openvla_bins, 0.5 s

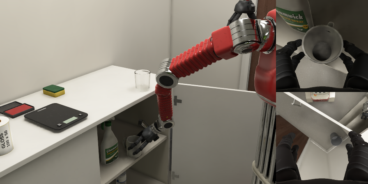R 522 -306 1578, 2 93 36, -99 7 -13, 126, tips 18 -74 147, 18 74 147, -18 74 147, -18 -74 147. L -14 284 1681, -66 61 44, 27 -35 90, 94, tips 19 55 147, 18 -55 147, -18 -55 147, -18 55 147. Camera 927, -2 -93 -36

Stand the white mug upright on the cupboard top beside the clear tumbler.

128 128 128 128 128 128 255 128 128 128 128 128 128 128 128 128 128 128 128 125 128 129 128 128 128 169 128 121 128 128 131 128 128 132 128 128 124 128
